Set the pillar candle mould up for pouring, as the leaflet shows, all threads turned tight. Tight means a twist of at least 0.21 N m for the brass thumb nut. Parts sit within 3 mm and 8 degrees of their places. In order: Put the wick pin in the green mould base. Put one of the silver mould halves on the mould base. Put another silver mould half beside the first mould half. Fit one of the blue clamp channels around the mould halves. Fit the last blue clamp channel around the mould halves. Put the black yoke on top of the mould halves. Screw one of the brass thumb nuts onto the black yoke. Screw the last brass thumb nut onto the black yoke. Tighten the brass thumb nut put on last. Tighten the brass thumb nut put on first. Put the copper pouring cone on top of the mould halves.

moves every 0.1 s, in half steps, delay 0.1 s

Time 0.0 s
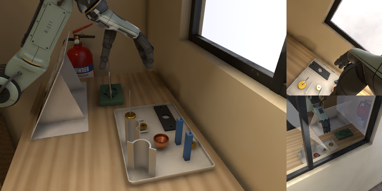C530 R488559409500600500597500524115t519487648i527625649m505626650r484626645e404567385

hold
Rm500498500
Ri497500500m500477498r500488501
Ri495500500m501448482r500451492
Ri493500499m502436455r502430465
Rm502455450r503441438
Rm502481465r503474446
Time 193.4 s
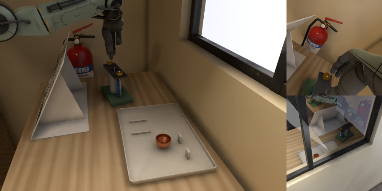C530 R466572478501600500477500597038t519527649i530585650m508584650r487548579e404522408

R491526516499470502500
R498520506502488501500
R500512500
R499506498
hold
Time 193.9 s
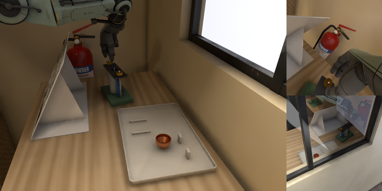C530 R464578481500600500459500591038t519527649i530585650m508584650r487548579e408517411

R500500500
hold
R500506500500494500500
R501516498500486500500
R502520501500484500500
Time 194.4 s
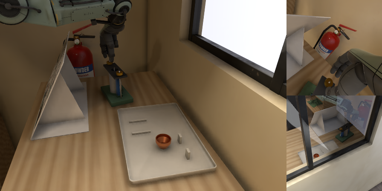C530 R464579481500600500456500590038t519527649i530585650m508584650r487548579e409515412

R502520501500486500500
R500518500500492500500
R498512499
R500506500
hold
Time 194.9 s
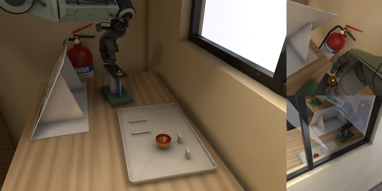C530 R464584481500600500449500586038t519527649i530585650m508584650r487548579e412510414

hold
hold
Rt500501500m500499500
Rt500505500i500497500m500496500
Ri500496500m500495500
Rt500506500m500495500
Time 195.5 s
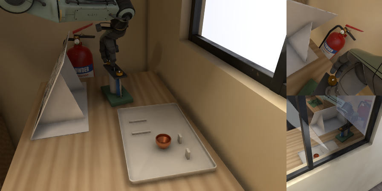C530 R464584481500600500449500586033t520530649i530583650m508581650r487548579e412510414

Rt500505500i500496500m500495500
Rt500505500i500496500m500495500
Rt500506499i500496500m500495500
Rt500506499i500496500m500499500
Rt500502500i500496501
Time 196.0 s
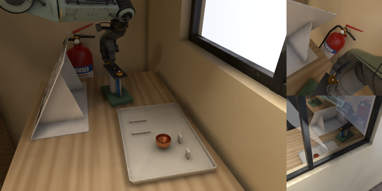C530 R464584481500600500449500586022t520535649i530577650m508576650r487548579e412510414

Rt500502499i501500500m500498499
Rt501516496i499494498m499491497r500500498
Rt503529489i498487495m499485494r500500496
Rt504537485i497483494m499482492
R500502500500512500500t504535485r500500496
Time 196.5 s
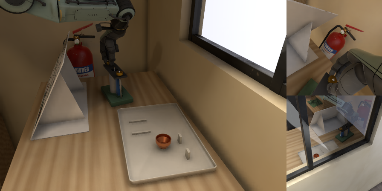C530 R464584481500600500449500586017t520538648i530576650m508574650r487548576e412510414

R499500502500530500500i498483494m499482492r500500497
R499500502500540500500r500500497
R500500500500546500500t505535485r500501497
R500500500501554498500
R499500502502546499500t509534486r500501497
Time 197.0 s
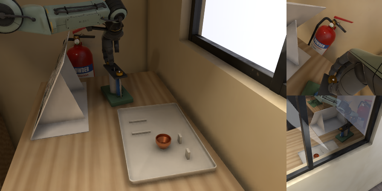C530 R464584480500600499485501599015t515539647i532574649m507573649r487549571e400526407

hold
R501500502500506500500t512534486i496484494r500501498
hold
Rt513534486r500502498
R501500502500516500500
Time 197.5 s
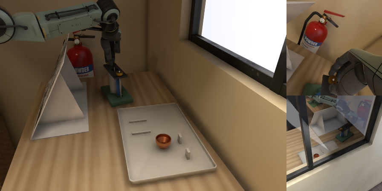C530 R464584480500600500494500600015t515539648i532574649m507573650r487551568e397529406

R499500502500546500500
R499500502501552498500
R499500502501528498500t513535485i495483493
hold
hold
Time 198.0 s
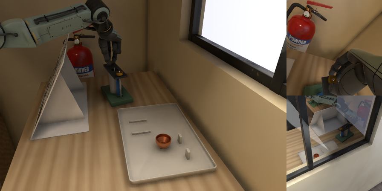C530 R464584480500600500522500598015t515539648i531574649m507573649r487552567e390535404

R501500502500530500500
R501500502500556500500
R499500502500544500500t514535485i497481493
Rm500488494
hold
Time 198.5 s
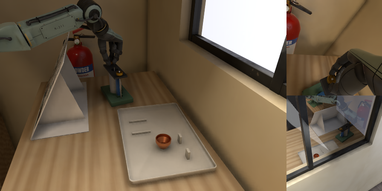C530 R465584480500600500548500588013t516539648i531576649m507568648r487552567e385538403

Rt515535485i496479492m501491496
Rt513530489i496482494m500492497
R494494505t506513497i498492498m500497499
R494486505t499500500i501500500m499500500
R494478505t499500500i501500500
R494470505t500500499i500500499m500500499
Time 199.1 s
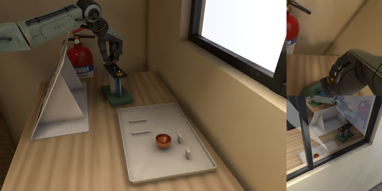C530 R465583480500600500548500588017t515537648i532577650m506569649r487552567e385538403

R496474501t501500499i500501500m500501499
R498480499t501496500i500503500m500504500r500499502
R500488500t502493501i500507500m501510501r500498506
R502494501t503491501i499510500m501513501r500497508
Rt503493501i499507500m501510501r500498508
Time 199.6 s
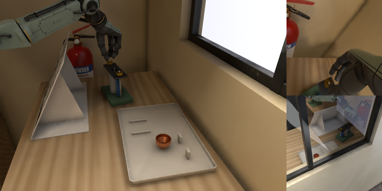C530 R464577481500600500548500588026t517533648i531582650m507576649r487550571e385538403

Ri500503500m501506501r500499506
R498498499i500499500r500500504
Ri500498500
hold
R502504501500478500500
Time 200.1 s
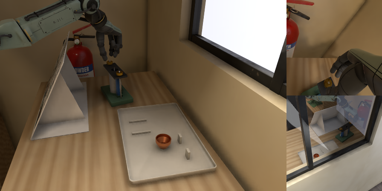C530 R464577481500600500548500588038t519528649i531585650m508584650r487548579e385538403

R502510501500450500500
R502508501500436500500
R502504501500430500500
R502500499500428500500
R500498500499434502500
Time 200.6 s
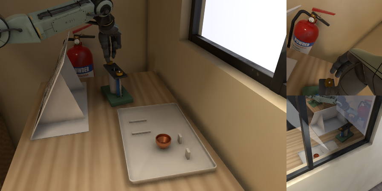C530 R464578481501600500498500600038t519528649i531585650m508584650r487548579e398528407

R500498500499442502500
R502502499502452501500
R501510498502466501500
R500514500499478502500
R500518500498486501500
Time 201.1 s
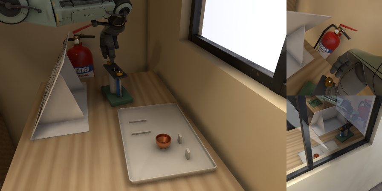C530 R464580481500600500454500589038t519528649i531585650m508584650r487548579e410513413

R500516500500492500500
R500514500500496500500
R500508500
R500504500
hold
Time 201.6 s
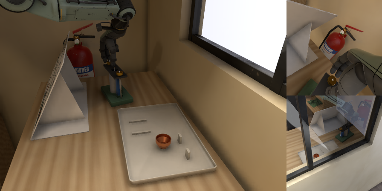C530 R464584481500600500448500586038t519528649i531585650m508584650r487548579e412509414

hold
Rt501503500i500498500m500497500
Rt500505500i500496500m500495500
hold
Rt500505500i500496500m500495500
Rt500505500i500496500m500495500
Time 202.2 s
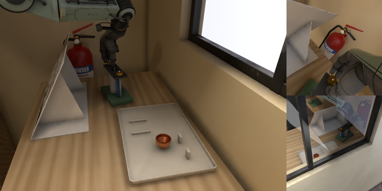C530 R464584481500600500449500586030t519531649i531581650m508580650r487548579e412509414

Rt500505500i500496500m500495500
Rt500505500i500496500m500495500
Rt500506500i500496501m500501500
Rt500501499i500499500m500501499
Rt501514496i499495498m500493497r500500499
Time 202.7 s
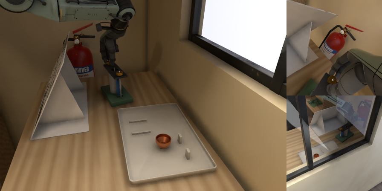C530 R464583481500600500449500586022t519535650i531576651m508576650r487548579e412509414

Rt503527491i498489496m499486495r500500497
Rt505538484i497483493m499482492r500500496
R500502500500508500500
R500502500500522500500i498483494m499482493r500500497
R499500502501534498500m499482492r500500497
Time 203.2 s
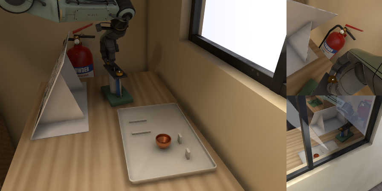C530 R464584481500600499453501588017t519538648i530575649m508574649r487549575e410514413

R499500502502542499500r500500497
R499500502502552501500r500501497
R500500500500554500500
R499500502500534500500t511535485r500501497
hold
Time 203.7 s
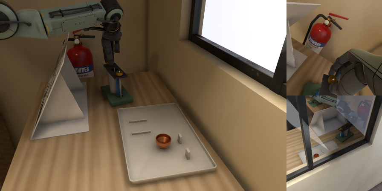C530 R464584480500600500492500600015t512540647i533573649m508575650r487550571e398528406

Rt515535486m499481491r500501498
hold
R501500502500508500500t516535485r500502499
R501500502500534500500
R499500502500554500500
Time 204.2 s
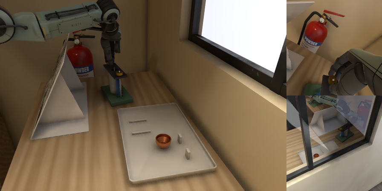C530 R464584481500600500500500600015t513539648i533573649m509574649r487551568e395531405

R498500501501540498500t516535485i495483494
hold
hold
Rt517535485i496481493m498485493
R493500502499506502500
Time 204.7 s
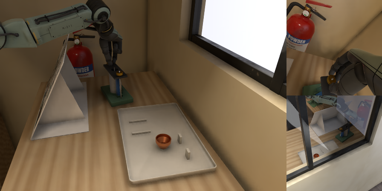C530 R465584480501600500522500598013t514540648i532575650m508569648r487552568e390534404

R493500502499530502500t517535485i495480492m499488495
R493500502500552500500
R493500502501542498500t518535485i495479492m501491496
hold
R494500505
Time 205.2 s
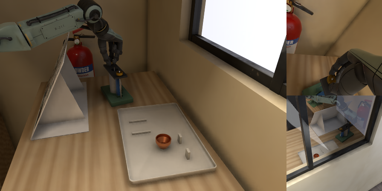C530 R465584480501600501547499588013t515540648i531576650m507568648r487552568e384538402

R494500505499502502500
hold
Rt514531487i498481493m499493496
R490494505t506513496i499492498m500498499
R490486505t499500500i501500500m500501501
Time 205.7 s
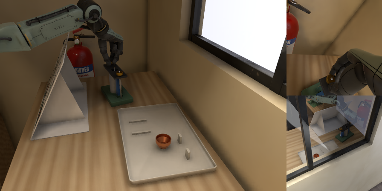C530 R465584480500600500548500588013t517540648i530577650m508566647r487552568e385538402

R490478505t500499500i499500500m500501501
R492472506500500500500t500499500m500501500
R493472504i500501500m500501499
R495478503t500498500i500503500m500501498
R500486500t502493500i501506499m500509500r500498505
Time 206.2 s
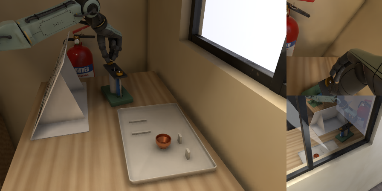C530 R464578481500600500548500587017t516538648i530578650m508569648r487552568e385538403

R502494501t502491501i501508500m500513502r500497508
R502496499t502492501i501507500m500512502r500497508
Rt502495500i500503500r500499506
R498498501r500500504
Rt501499500i500498500
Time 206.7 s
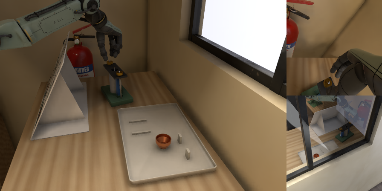C530 R464577481500600500548500587038t519528649i530587650m508584650r487549578e385538403

hold
R500506500500488500500
R500510500500472500500
R502514499500472500500
R502516499500478500500
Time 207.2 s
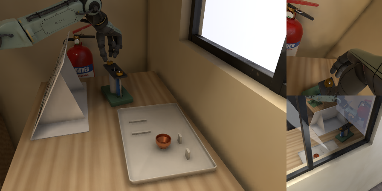C530 R464578481500600500537500593038t519527649i531585650m508584650r487549579e388536404

R500518500500482500500
R500518500500486500500
R500516500
R500512500500498500500
R500508500
